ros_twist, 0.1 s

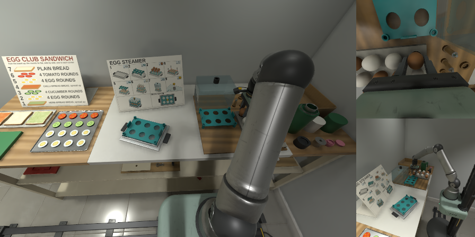R 536 -251 58, -1 0 -100, 100 0 -1, 42. Base. Head -2 49. Camera 10 147 627, 65 -3 -76, -4 -100 0

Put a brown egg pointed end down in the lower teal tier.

twist: {linear: {x: -0.013, y: 0.075, z: 0.175}, angular: {x: 0.00, y: 0.00, z: 0.00}}
gripper: {position: 0.038}
cmd_vel: {linear: {x: 0.000, y: 0.000}, angular: {z: 0.00}}
head: {pan: 0.00, tilt: 0.00}
